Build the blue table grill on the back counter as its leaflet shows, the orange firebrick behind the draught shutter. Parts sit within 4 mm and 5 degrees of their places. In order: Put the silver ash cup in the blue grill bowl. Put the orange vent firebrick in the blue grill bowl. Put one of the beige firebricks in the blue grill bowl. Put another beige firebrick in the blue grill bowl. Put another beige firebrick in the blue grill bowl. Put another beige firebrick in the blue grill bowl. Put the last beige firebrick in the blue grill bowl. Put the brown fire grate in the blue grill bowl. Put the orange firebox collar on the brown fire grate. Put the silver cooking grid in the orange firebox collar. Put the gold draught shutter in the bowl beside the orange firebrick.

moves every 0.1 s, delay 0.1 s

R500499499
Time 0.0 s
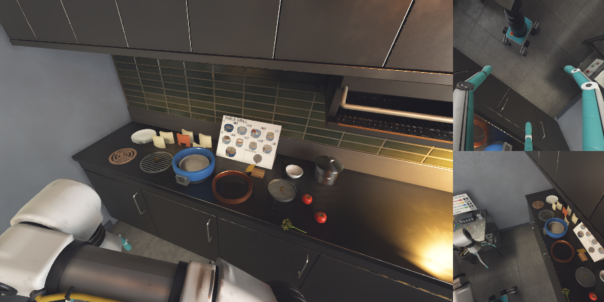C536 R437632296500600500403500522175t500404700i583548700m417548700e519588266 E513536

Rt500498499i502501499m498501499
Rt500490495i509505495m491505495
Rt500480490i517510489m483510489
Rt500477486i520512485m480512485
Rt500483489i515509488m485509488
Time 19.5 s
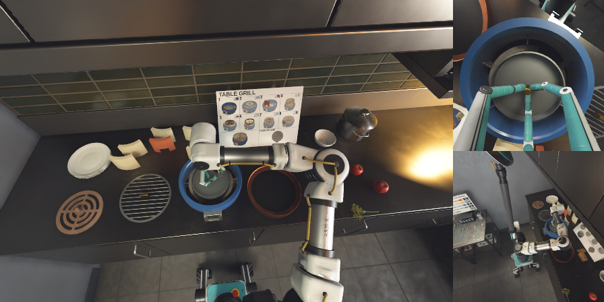C556 R480689342500600499401500490009t500487698i509504698m491504697e569620318 E494556

R499499498
R499501498
R499503498500500499500
R500504499
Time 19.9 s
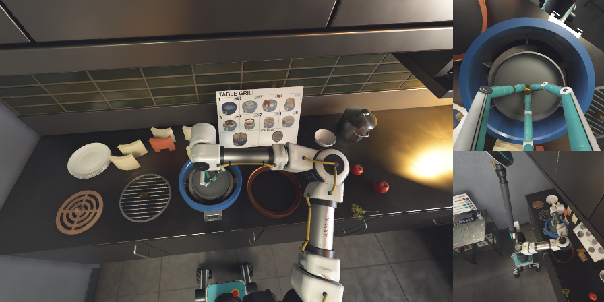C556 R480689341500600499401500490009t500487698i509504698m491504697e569620318 E494556

R499504499e499502501
R499505498e501501500
R499505498
R499504498
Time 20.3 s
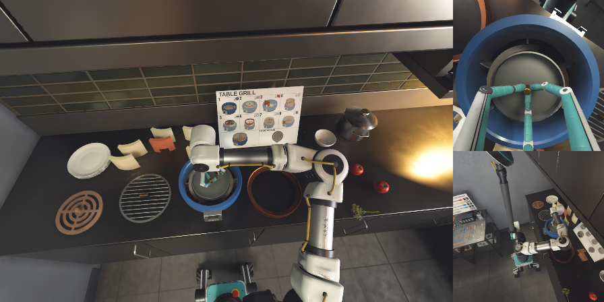C556 R480692341501600499401500490009t500487698i509504698m491504697e569620318 E494556

R499504499
R499505499
R499505499
R499505498
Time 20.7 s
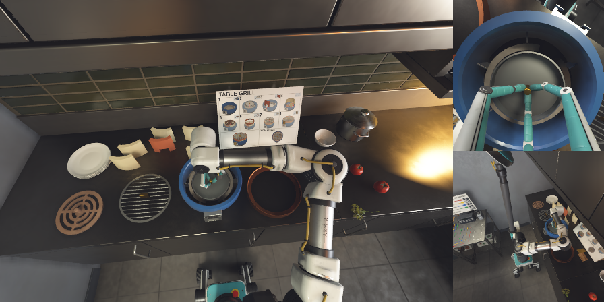C556 R480694341501600499401500490009t500487698i509504698m491504697e569622318 E494556

R500504498
R500505499
R499505499
R499505499
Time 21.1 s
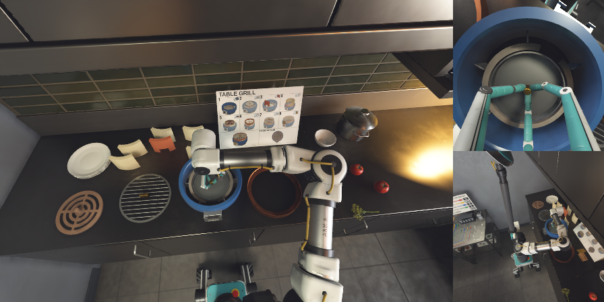C556 R480696341501600499401500490009t500487698i509504698m491504697e569622319 E494556

R499504498
R499504498
R499503499
hold
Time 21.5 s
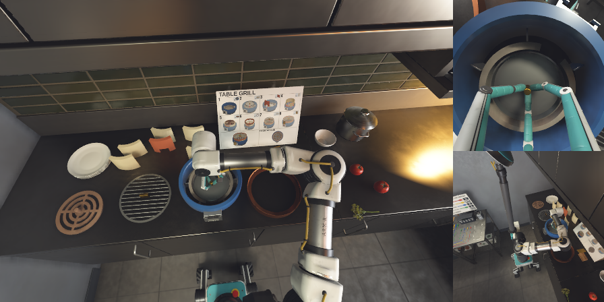C556 R480698341500600499401500490009t500487698i509504698m491504697e569624319 E494556

R499498499
hold
hold
hold
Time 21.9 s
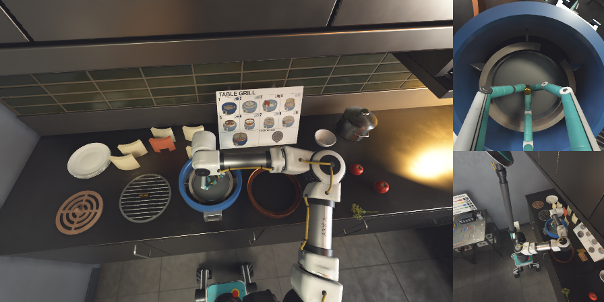C556 R480698341501600499401500490010t500486698i509504698m491504697e569624319 E494556

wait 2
Rt500527489i472479484m530477481
R499499499t500513495i486489493m515488492
R499498499t500499500i500500501m500500501
R499497499i501501500m499500500
R500495499t500499500i501501500m499501500
R499488499t500499500i501501499m499501499
R499481499t500498500i502501500m498501500
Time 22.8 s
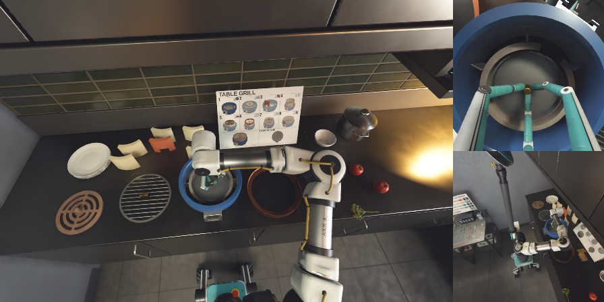C556 R480696341501600499401500490015t500484698i512506698m489506698e569623319 E494556

R499483498t500490501i511507501m490506501
Rt500485501i515509501m485509502
Rt500489501
R499498499
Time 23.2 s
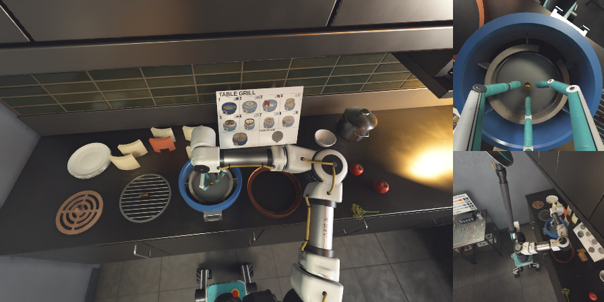C556 R480693341500600499401500490046t500469699i526514699m475514699e569622319 E494556

Rm498502500
Rm499501500
R499496499m499501500e501505502
R499490499e501513504
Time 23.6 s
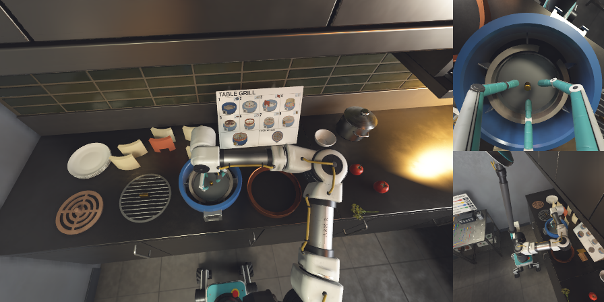C556 R480692341501600499401500490049t500469699i527515699m473515699e569622319 E494556

R499480498e500515504
R500471498e499510502
R499465498e497504500
R499463499e495501499
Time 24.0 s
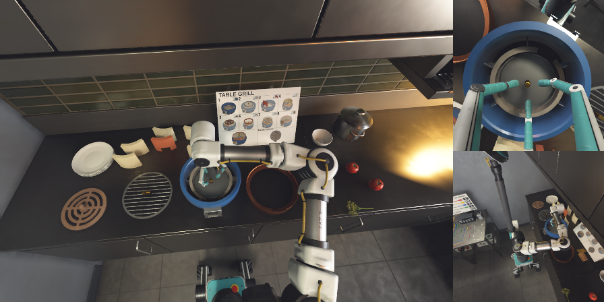C556 R480691349500600499401500490049t500469700i527515699m473516699e567633327 E494556

R499466499e494497498
R499469499e494496498
R499473499e494496498
R499479500e495500498
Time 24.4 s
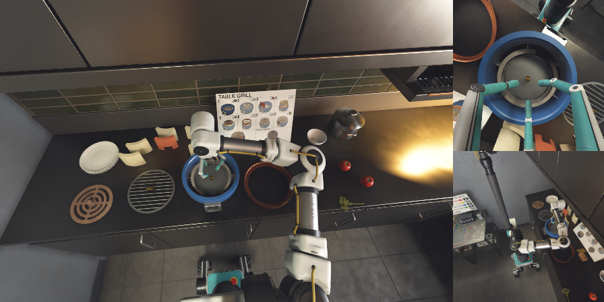C556 R479691357500600499401500490049t500469700i527515699m473516699e564641335 E494556

R499487500e496505499
Re497508500
R499499499
hold
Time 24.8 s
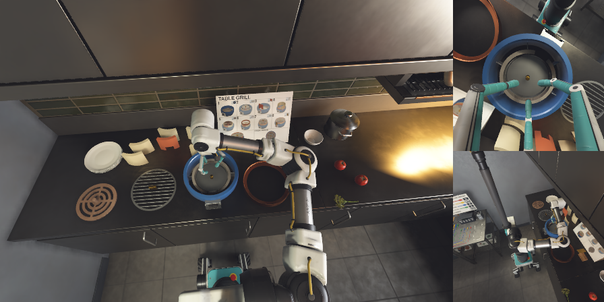C556 R478693361500600499401500490049t500469700i527515699m473516699e562648338 E494556

hold
hold
B500501500
B501506500
B502515500
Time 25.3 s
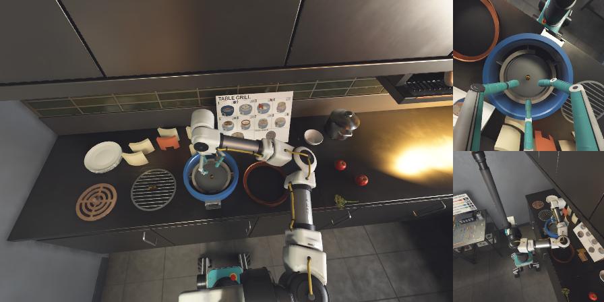C556 R478693361500600499401500490049t500469700i527515699m473516699e561648338 E494556

B502525500
B503535500
B504543500
B505550500
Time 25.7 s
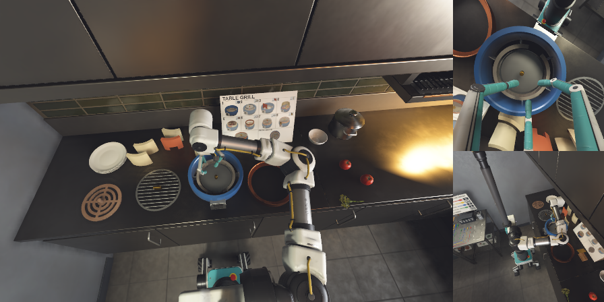C556 R475693361500600499401500490049t500469700i527515699m473516699e554648338 E494556

B505555500
B505560500
B506563500
B506566500
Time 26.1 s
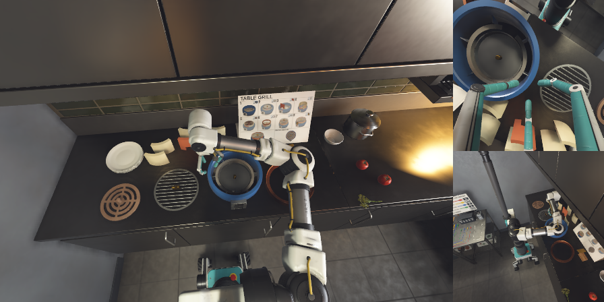C556 R476693361501600499401500490049t500469700i527515699m473516699e555648338 E494556

B506568501
B506568501
B506566500
B506563500
